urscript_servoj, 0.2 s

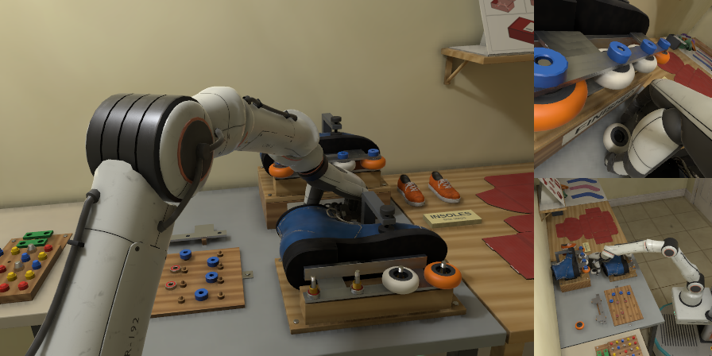R joints 11 32 79 -40 44 47, 795 -185 21, 11 9 -99, 65 -76 0, 43, tips 22 20 177, 22 108 178, 9 61 105, -14 57 94, -30 56 84. Torso joints 318. Base. Camera -110 -239 516, 90 20 -38, 19 -98 -5
servoj([0.1947, 0.5538, 1.3851, -0.6895, 0.7700, 0.8268])
rq_move(174)
set_thumb([0.022, 0.020, 0.177])
set_index([0.022, 0.108, 0.178])
set_middle([0.009, 0.061, 0.105])
set_ring([-0.014, 0.057, 0.094])
set_little([-0.030, 0.056, 0.084])
set_torso([0.318])
set_base([0.000, 0.000, 0.0000])

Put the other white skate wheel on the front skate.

servoj([0.1943, 0.5538, 1.3881, -0.6931, 0.7654, 0.8328])
rq_move(186)
set_thumb([0.022, 0.025, 0.177])
set_index([0.022, 0.102, 0.178])
set_middle([0.008, 0.062, 0.105])
set_little([-0.031, 0.056, 0.084])
